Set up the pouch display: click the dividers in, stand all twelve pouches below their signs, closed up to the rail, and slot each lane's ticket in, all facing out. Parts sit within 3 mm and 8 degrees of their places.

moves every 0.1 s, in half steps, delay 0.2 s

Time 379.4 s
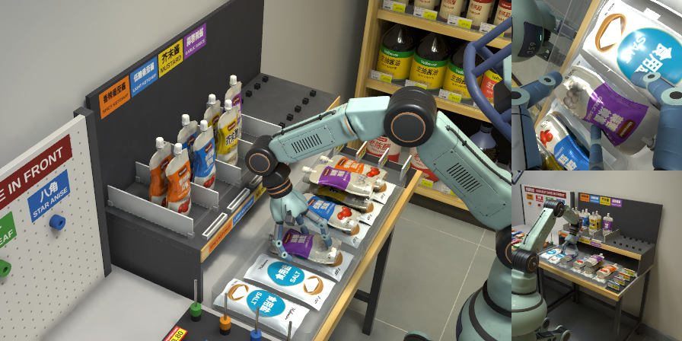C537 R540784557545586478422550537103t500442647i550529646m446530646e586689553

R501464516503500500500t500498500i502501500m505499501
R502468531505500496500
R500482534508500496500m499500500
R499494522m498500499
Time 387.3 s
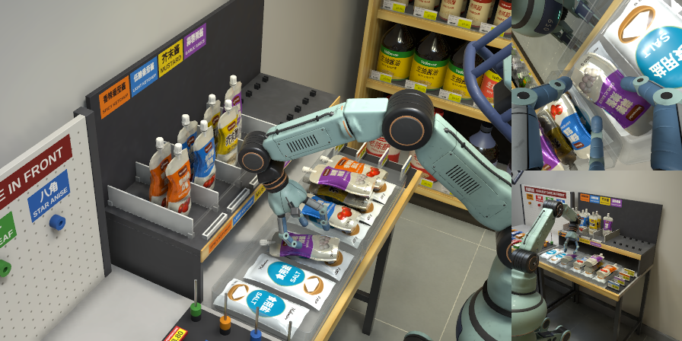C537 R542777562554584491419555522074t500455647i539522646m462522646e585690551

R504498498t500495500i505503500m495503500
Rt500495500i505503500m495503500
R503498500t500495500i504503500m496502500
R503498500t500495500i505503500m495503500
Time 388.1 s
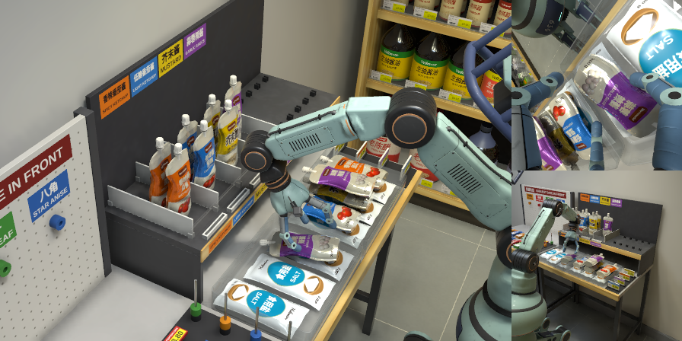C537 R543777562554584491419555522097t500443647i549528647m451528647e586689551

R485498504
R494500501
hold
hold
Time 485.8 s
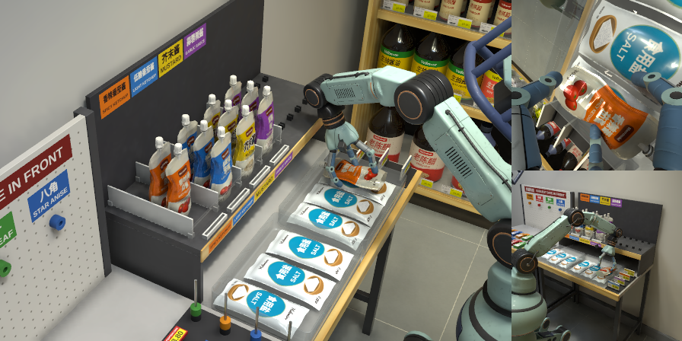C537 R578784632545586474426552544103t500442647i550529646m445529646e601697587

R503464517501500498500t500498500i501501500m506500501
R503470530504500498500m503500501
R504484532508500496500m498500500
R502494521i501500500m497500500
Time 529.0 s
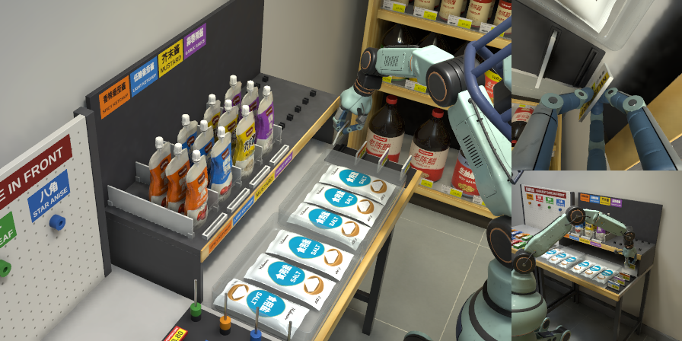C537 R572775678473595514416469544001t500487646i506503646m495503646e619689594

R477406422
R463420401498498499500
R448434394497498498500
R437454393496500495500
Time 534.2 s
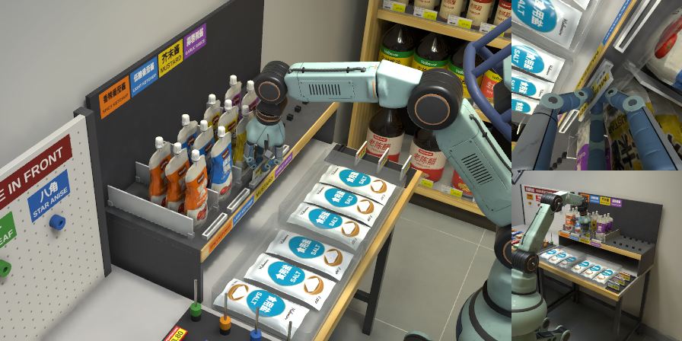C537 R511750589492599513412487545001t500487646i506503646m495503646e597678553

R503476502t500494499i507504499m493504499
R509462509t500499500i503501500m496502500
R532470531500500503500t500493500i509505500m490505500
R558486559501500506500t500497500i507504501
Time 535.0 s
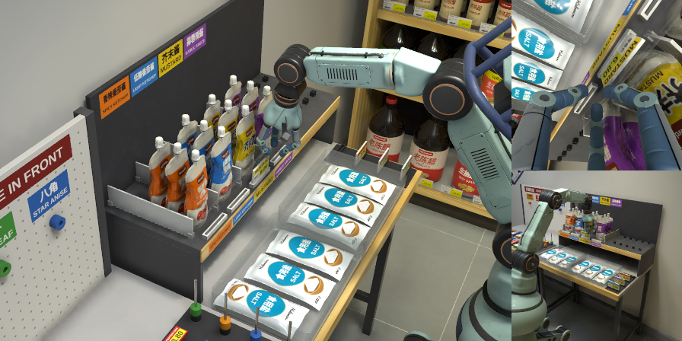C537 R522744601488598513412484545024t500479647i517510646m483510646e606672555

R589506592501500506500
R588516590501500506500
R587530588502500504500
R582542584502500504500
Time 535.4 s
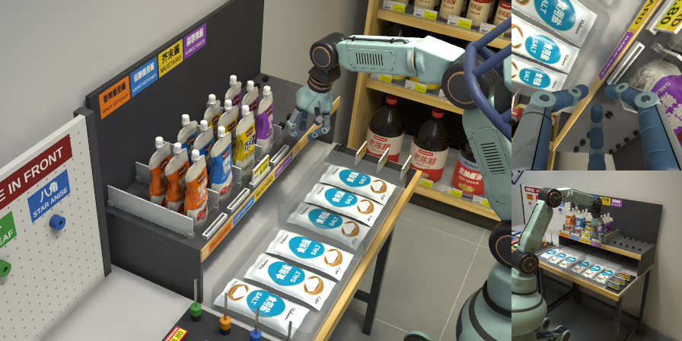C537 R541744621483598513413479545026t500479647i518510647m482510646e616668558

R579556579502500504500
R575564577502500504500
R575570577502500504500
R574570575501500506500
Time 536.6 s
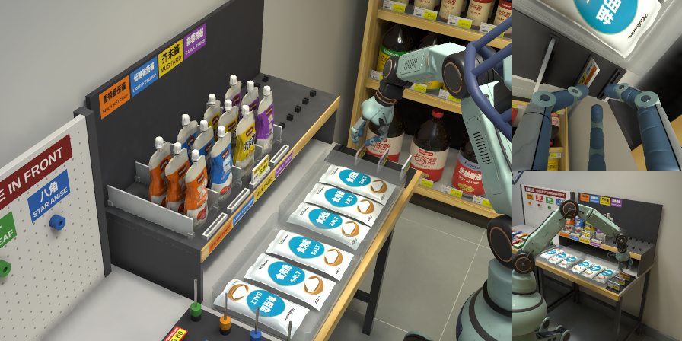C537 R586780669473595514415470543026t500479647i518510647m482510646e624680587

hold
hold
R500500500
hold
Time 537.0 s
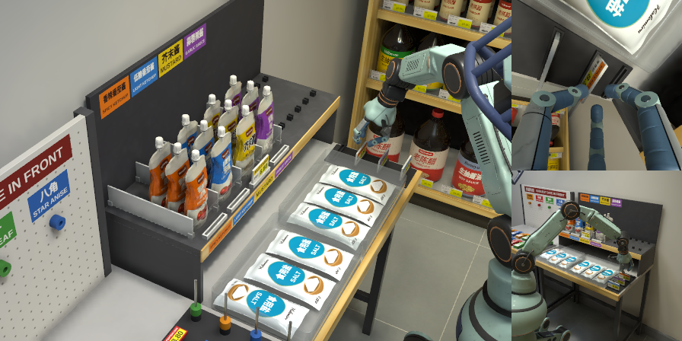C537 R588782670473595514415469543026t500479647i518510647m482510646e625681588

hold
hold
hold
hold
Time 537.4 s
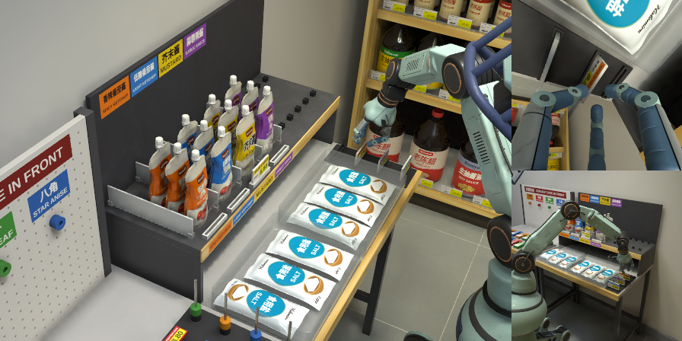C537 R588782670473595514415469543026t500479647i518510647m482510646e625681588

R493512503
R489522505
R491530506
R495532504t500501500i499500500
R497530500t500505499i494497498m505497498
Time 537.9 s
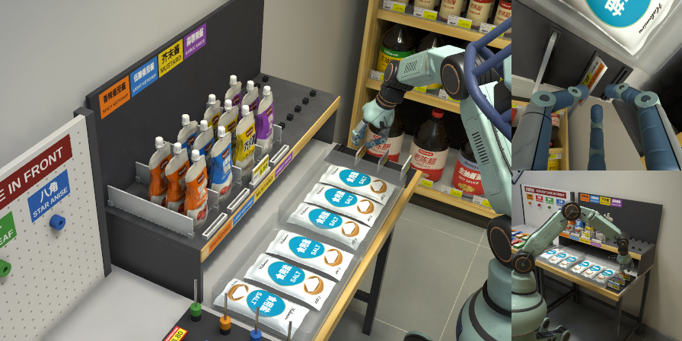C537 R587784671473595514415469543026t500479647i518510647m482510646e624682589

R501524498t500505500i496498500m504498500
R501514498t500504500i496498500
R503504500t500504501i497498501m502499501
R504500498t500504500i496498500m503498500
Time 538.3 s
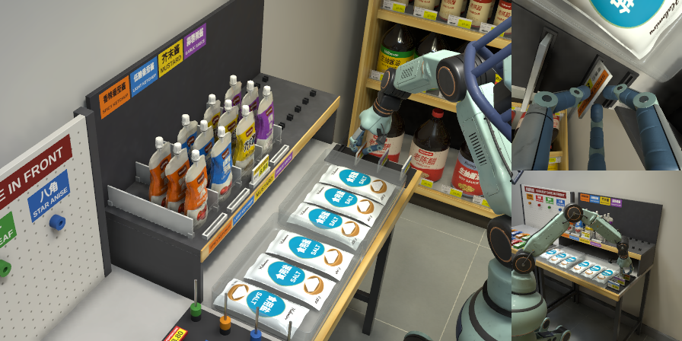C537 R586790671473595514415469543019t500482646i514508646m485509646e623685592

Rt500505500i496498500m504498500
Rt500505500i495497500m504497500
R501502498t500500499m504498500
Ri495496500m504497500
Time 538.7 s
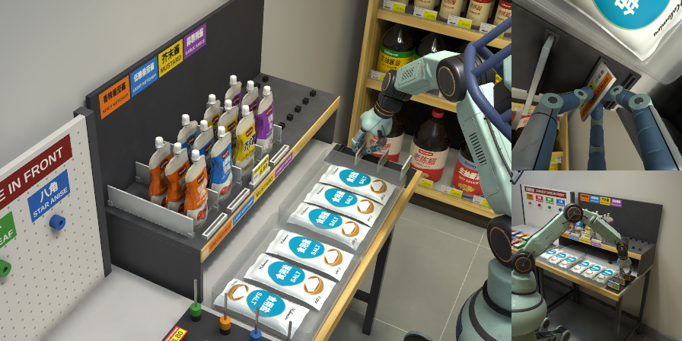C537 R587791671473595514415469543011t500487647i511507647m488507646e623685592

Rt500499499i494496499m505497499
Ri495496499m505497500
Rm505497500
Rt500505497i491494494m507496495
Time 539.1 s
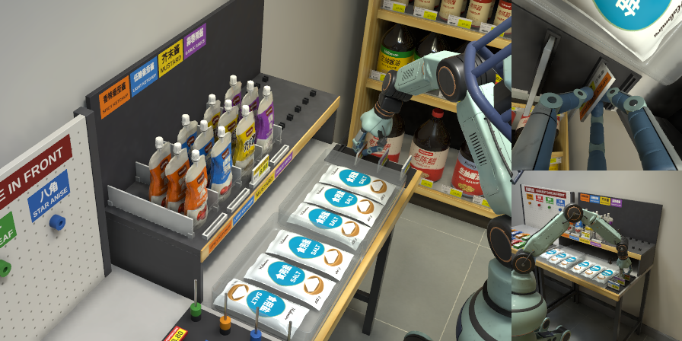C537 R587791671473595514415469543006t500486646i507505648m492505647e623685592

Rt500512494i484490488m514492489
Rt500516491i478487483m519489484
hold
Rm518490487
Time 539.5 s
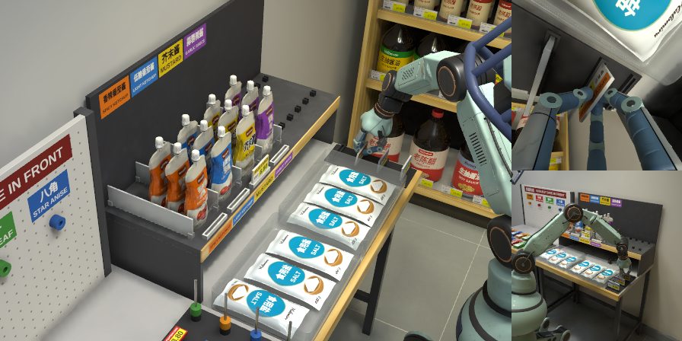C537 R587791670473595514415469543002t500486646i505503647m494503646e623685592

hold
Rt500515493
R499496502
R500480500
R501460498i480488485
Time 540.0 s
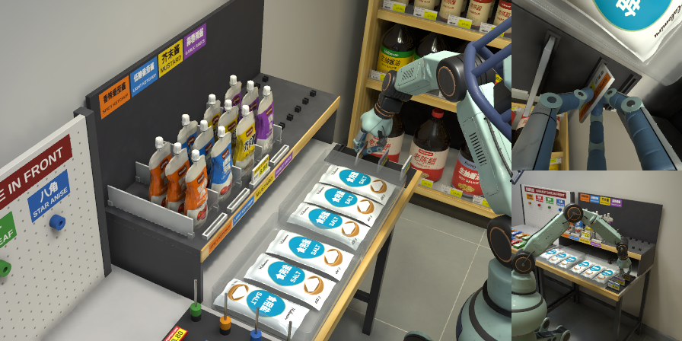C537 R587791670473595514415469543001t500487646i505503647m494503646e623685592

R503434500
R500416497499502502500
R490412483
R477414464500500500500
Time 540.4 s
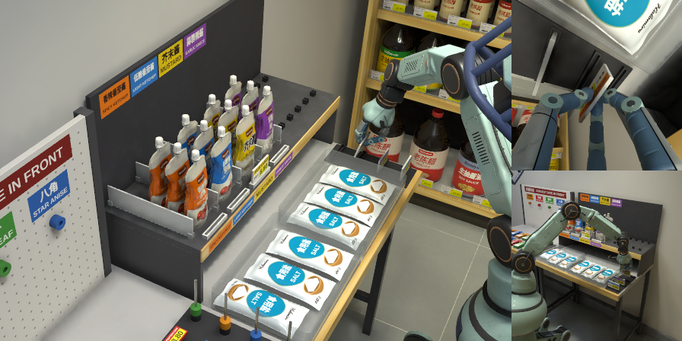C537 R587781670473595514415469543001t500487646i505503647m494503646e624682589

R454430430
R434450403
R427462393
R424464391
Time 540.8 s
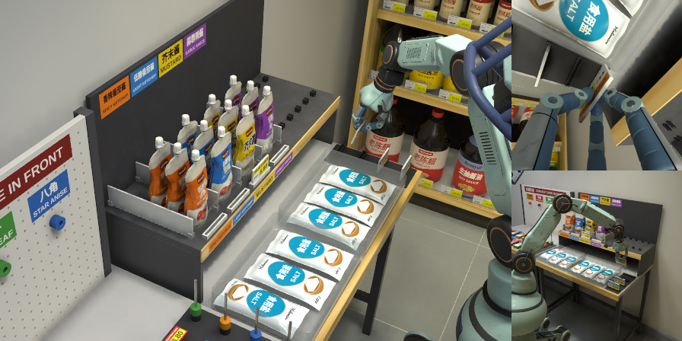C537 R580764659473595515416469544001t500487646i505503647m494503646e625673577

R424466391
R425466389
R426468390
R422468389
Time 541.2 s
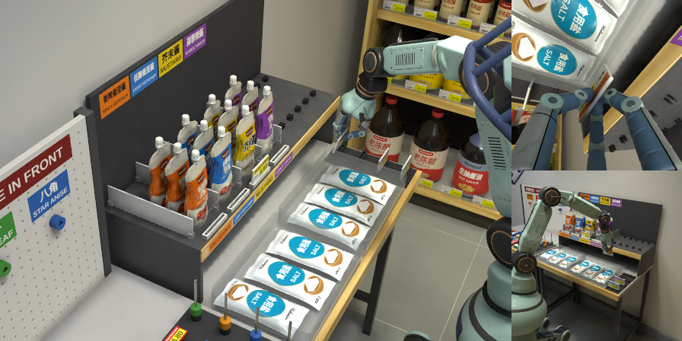C537 R564756635473595515416469544001t500487646i505503647m494503646e625665561

R419470390
R418474392497498498500
R418478394
R417480396497500498500
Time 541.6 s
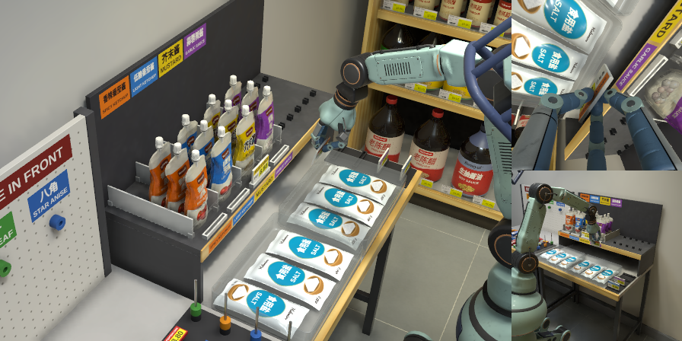C537 R548750611473595515416469544001t500487646i505503647m494503646e627661550

R414484394495500496500
R413488395495500496500
R407490393496500495500
R406492395496500495500
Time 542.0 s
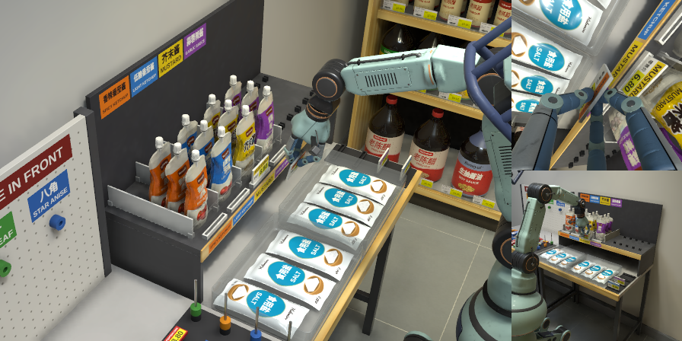C537 R530746588476596513415473544001t500487646i505503647m494503646e623662547

R410494398495500496500
R410494396494500495500
R412492400495498494500
R415494406496498495500
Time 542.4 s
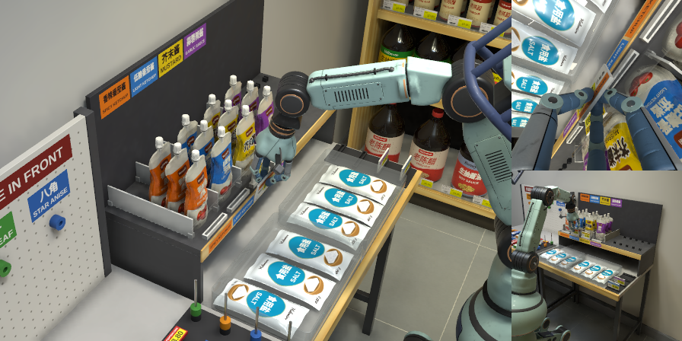C537 R511743565480597511414478546001t500487646i505503647m494503646e609668545

R423498422497500498500
R434502440
R448502463
R460504481500500500500
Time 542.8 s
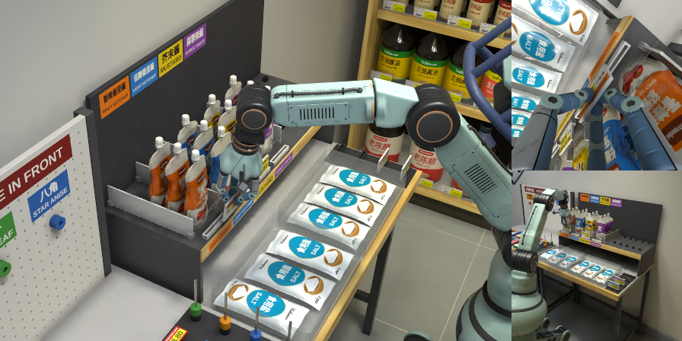C537 R494742546484598508413482546001t500487646i505503647m494503646e592680539

R479504492
R492502497
hold
hold
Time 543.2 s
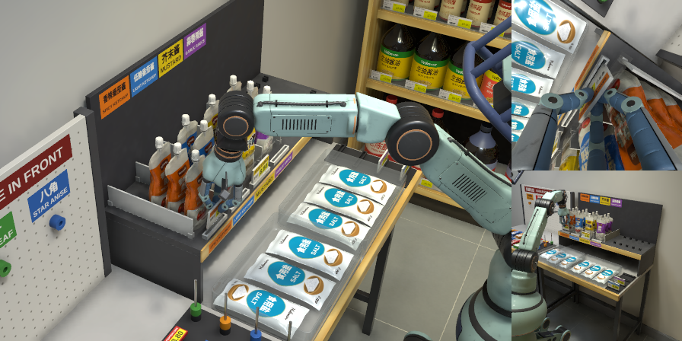C537 R487743541485598509413483546001t500487646i505503647m494503646e583689536

R499502502497500500500
R498504503492498501500
R496508505485498504500
R496508505481498506500
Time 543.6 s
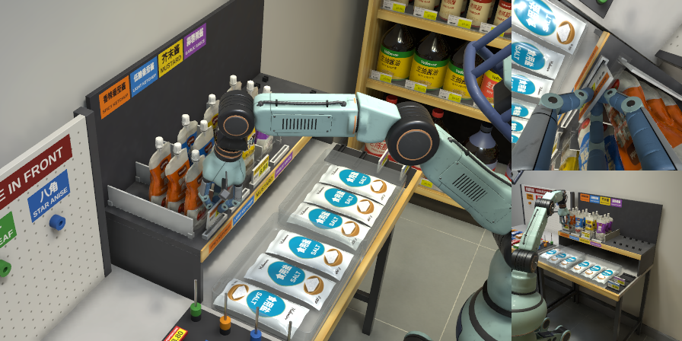C537 R487743541484599507413483546001t500487646i505503647m494503646e583689536

R498510506484500506500
R501510506489500505500
R502510504493500503500
R502510501
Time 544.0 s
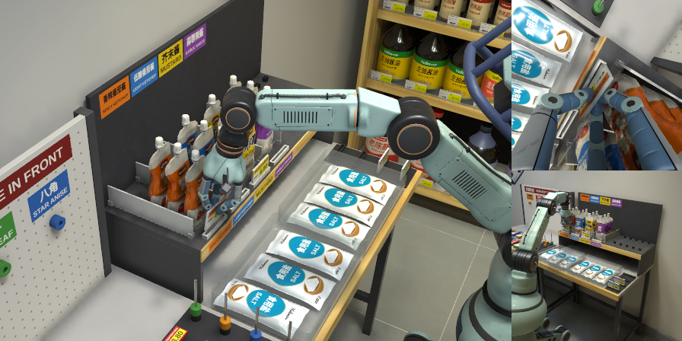C537 R486745542481598495413485547001t500487646i505503647m494503646e584688540

R500512500
R500508503504500498500
R502504504508500496500
R500502500512500494500
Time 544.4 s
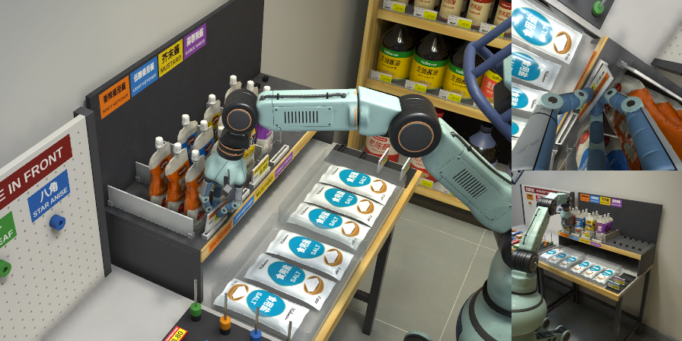C537 R486748543480598493413486547001t500487646i505503647m494503646e585687541

R498502496513500492500
R496504495516500492500
R496506495516500492500
R499508494512500494500
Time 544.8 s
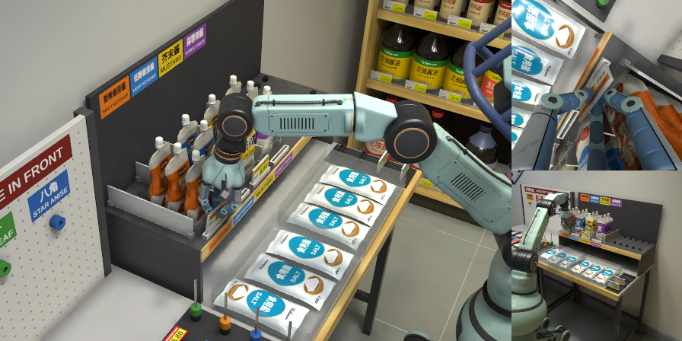C537 R486748543485599502412486546001t500487646i505503647m494503646e583690539

R500508497508500496500
R498508499
R500508500
hold
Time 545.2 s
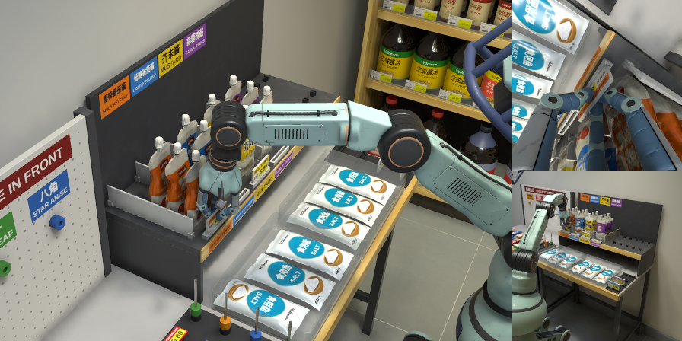C537 R486750542489599510412486545001t500487646i505503647m494503646e579693536

hold
hold
hold
hold
hold
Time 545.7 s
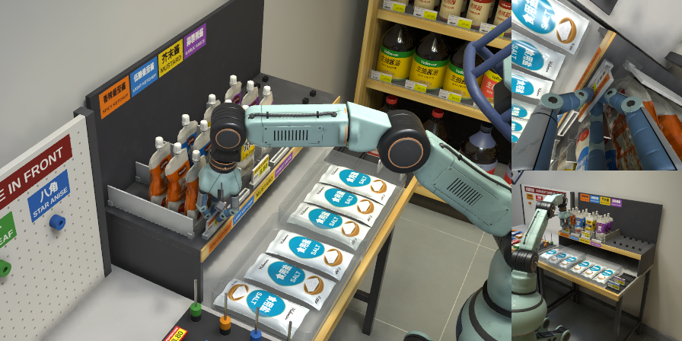C537 R486750542489599510412486545001t500487646i505503647m494503646e579694536

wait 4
R500500500t500509496i487493492m511494493
Rt500502499i498499499m502499499
R500498500t500498500i501501500m499501500
R502494501t500496500i503502500m497502500
R502478501t500495500i508504500m494503500
R508462506t500499500i505502500m497501500
R531468529t500494500i510505500m492505500
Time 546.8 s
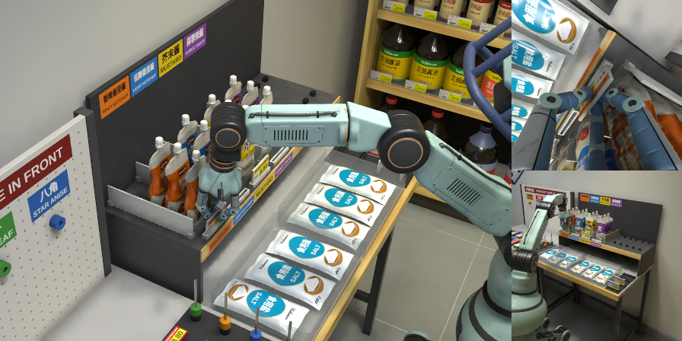C537 R486750542489599510412486545006t500485646i507505647m492505646e579694536

R558484557500500503500t500497500m493504500
R577494578
R587498585500500503500
R589500589500500503500
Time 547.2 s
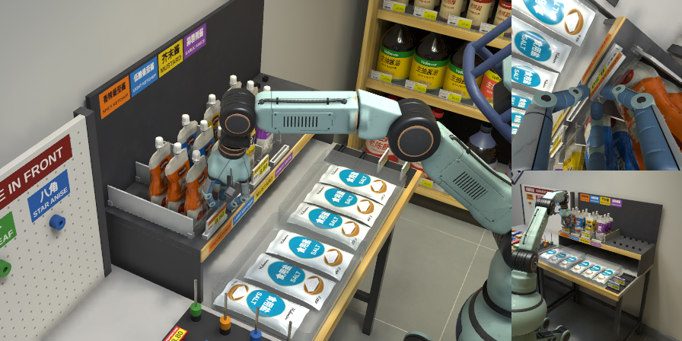C537 R492744548488599510412485545021t500479646i516509647m485509646e586685539

R590498590502500504500
R589498589
R589500589502500501500
R590500590500502503500
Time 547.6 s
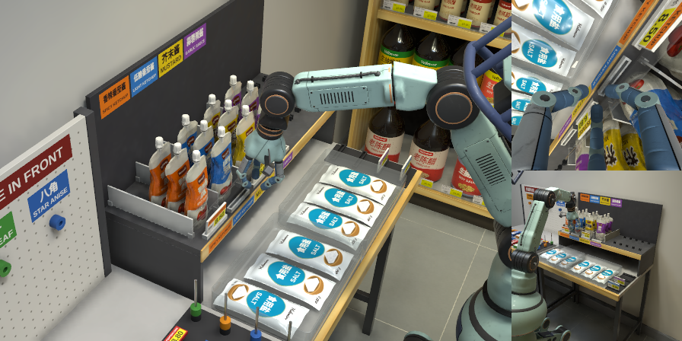C537 R511744568485598511412482545026t500479646i518511647m482510646e605671545

R589500589500502503500
R589504589503500502500
R586508586503500502500
R587516588
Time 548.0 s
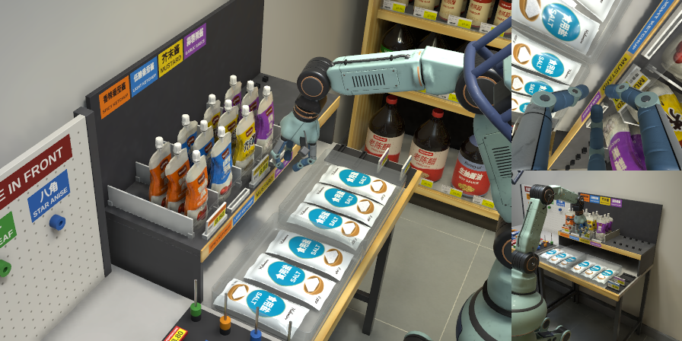C537 R530744587482598511413479545026t500479646i518511647m482510646e619664548

R587526585502500501500
R584538585502500504500
R584544582
R582548581502500501500
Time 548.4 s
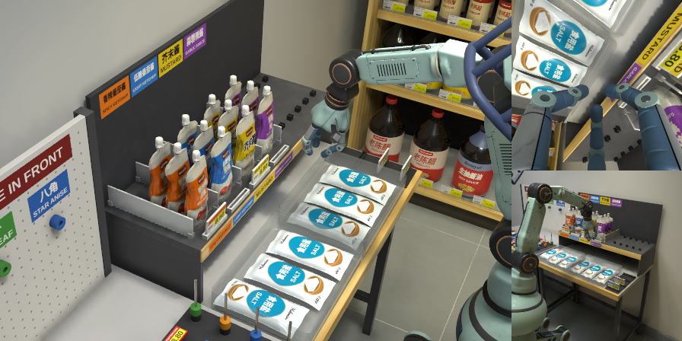C537 R549748606480597512413477544026t500479646i518511647m482510646e626661548

R582550581503500502500
R580552580
R584552582502502501500
R582552581500502503500
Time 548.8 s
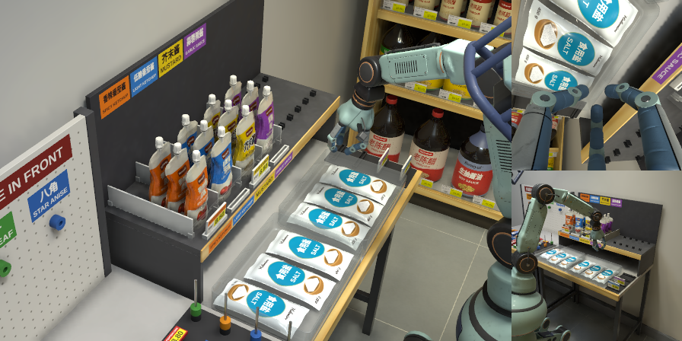C537 R566758624477597512414474544026t500479646i518511647m482510646e627662553

R580552580502500504500
R584552582503500502500
R581550578
R575546571502500501500
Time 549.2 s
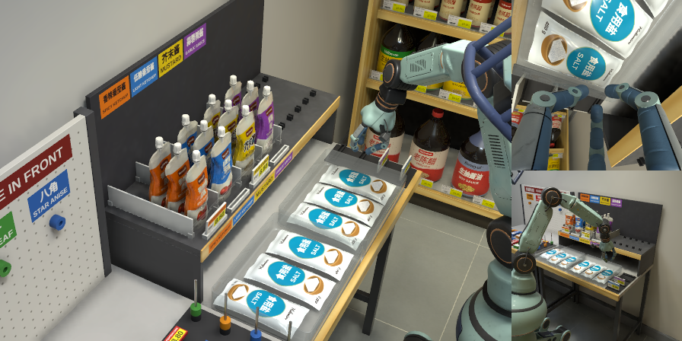C537 R584769642474596513415471544026t500479646i518511647m482510646e627666565

R563540560503500502500
R546530543
R531518529
R514508515
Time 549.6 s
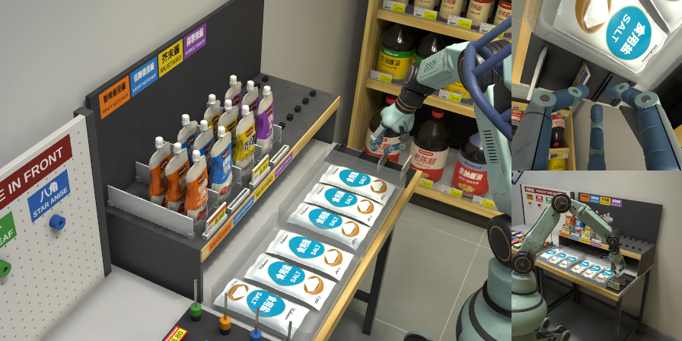C537 R599779658473595513415470544026t500479646i518511647m482510646e629672579

hold
hold
hold
hold
